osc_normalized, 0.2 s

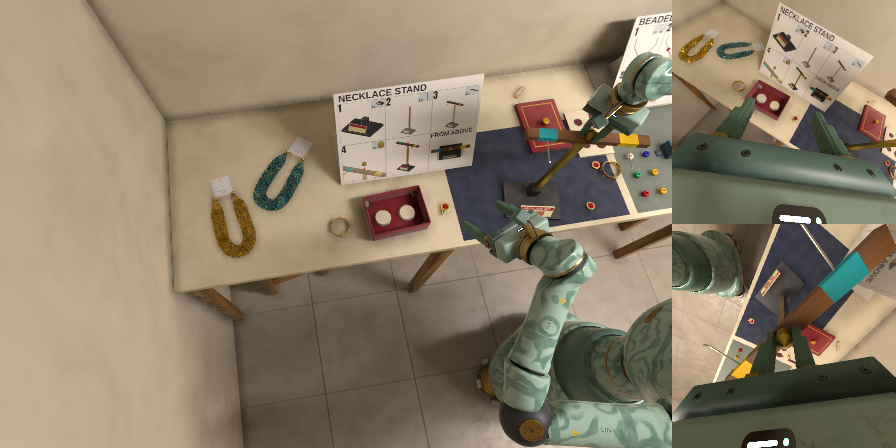R 565 -119 1181, 0 1 -100, 98 22 0, 23. L 577 238 1207, 78 -10 -62, -14 -99 0, 79. Base. Camera 521 698 2109, 26 -21 -94, -64 -77 0

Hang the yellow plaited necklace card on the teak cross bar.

[-0.002, 0.003, 0.000, 0.010, -0.005, -0.002, 0.17, 0.000, 0.000, 0.000, 0.000, 0.000, 0.000, -0.43, 0.000, 0.000, 0.000]
